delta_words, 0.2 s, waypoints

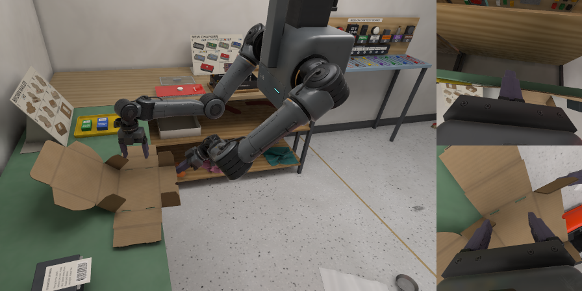R -306 722 969, 6 100 1, 100 -6 -6, 78. L -138 826 1005, -76 65 -8, 11 0 -99, 0. Base. Camera 1632, 3 56 83, 100 -5 0

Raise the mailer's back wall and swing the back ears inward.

R right 3 down 12 away 3 tipaway 1 tipright 2 open 1 L left 24 down 6 near 3 open 1 B500500500
